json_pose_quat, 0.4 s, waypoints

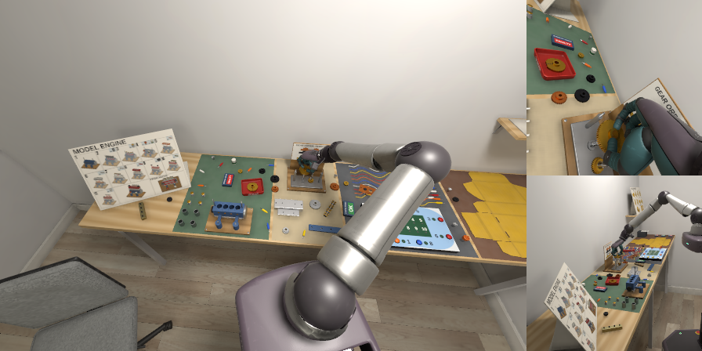R 600 -230 109, 2 1 -100, 90 44 3, 7, tips 18 32 106, 19 61 108, 7 45 62, -10 42 56, -22 42 51. Base. Camera 16 132 879, 61 -16 -78, -25 -97 0
{"arm": {"position": [0.600, -0.230, 0.109], "rotation": [0.007, 0.531, 0.847, 0.012], "gripper": 0.007, "thumb": [0.018, 0.032, 0.106], "index": [0.019, 0.061, 0.108], "middle": [0.007, 0.045, 0.062], "ring": [-0.010, 0.042, 0.056], "little": [-0.022, 0.042, 0.051]}, "base": [0.000, 0.000, 0.000]}

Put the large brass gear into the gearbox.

{"arm": {"position": [0.601, -0.231, 0.087], "gripper": 0.000, "thumb": [0.018, 0.041, 0.102], "index": [0.020, 0.050, 0.102], "little": [-0.021, 0.041, 0.051]}}
